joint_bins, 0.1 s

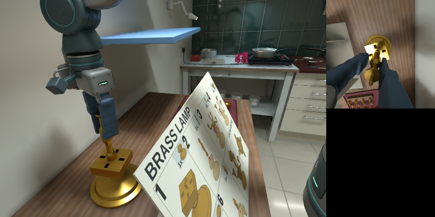R joints -28 49 68 0 63 130, 634 322 187, 0 0 -100, 98 -21 0, 31. Torso joints 253. Base. Camera 300 524 412, 53 -72 -45, -82 -57 -5

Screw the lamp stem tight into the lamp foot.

128 127 130 128 127 128 130 128 128 128 128
